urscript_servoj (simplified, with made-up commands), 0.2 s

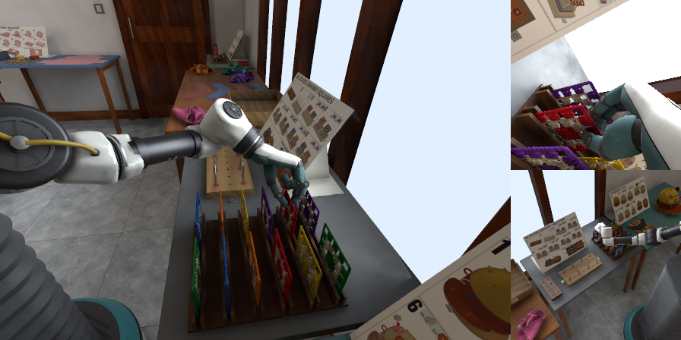R joints 17 30 57 -25 -65 50, 406 -630 97, -32 -37 -87, 56 -81 14, 9, tips 15 36 124, 24 60 125, 6 59 125, -9 40 66, -21 39 59. Torso joints 444. Base. Camera -1 -700 445, 78 29 -56, 37 -93 3
servoj([0.2907, 0.5166, 0.9999, -0.4420, -1.1409, 0.8757])
rq_move(232)
set_thumb([0.015, 0.036, 0.124])
set_index([0.024, 0.060, 0.125])
set_middle([0.006, 0.059, 0.125])
set_ring([-0.009, 0.040, 0.066])
set_little([-0.021, 0.039, 0.059])
set_torso([0.444])
set_base([0.000, 0.000, 0.0000])

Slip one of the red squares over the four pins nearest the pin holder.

servoj([0.2907, 0.5179, 0.9996, -0.4405, -1.1395, 0.8755])
rq_move(253)
set_thumb([0.015, 0.040, 0.124])
set_index([0.024, 0.055, 0.125])
set_middle([0.006, 0.054, 0.125])
set_ring([-0.010, 0.040, 0.067])
set_base([0.000, 0.000, 0.0001])
